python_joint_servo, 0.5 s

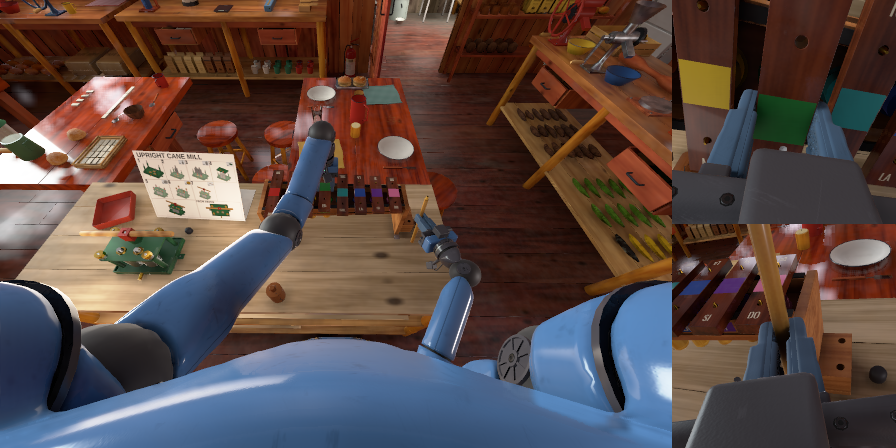R joints 29 -14 116 64 -51 -62, 522 -285 1049, 94 27 -20, 27 -96 -3, 10. L joints -17 49 56 0 -106 16, 669 41 1043, 0 0 -100, -1 -100 0, 41. Torso joints 762. Base. Head 0 57. Camera 100 0 1674, 54 0 -84, 0 -100 0
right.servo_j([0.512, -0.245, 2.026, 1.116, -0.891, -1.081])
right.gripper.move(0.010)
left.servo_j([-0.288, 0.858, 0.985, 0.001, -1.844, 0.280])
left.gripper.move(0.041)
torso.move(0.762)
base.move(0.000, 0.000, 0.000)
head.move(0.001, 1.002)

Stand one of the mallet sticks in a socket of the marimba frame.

right.gripper.move(0.000)
left.servo_j([-0.289, 0.847, 0.936, 0.001, -1.786, 0.290])
left.gripper.move(0.032)
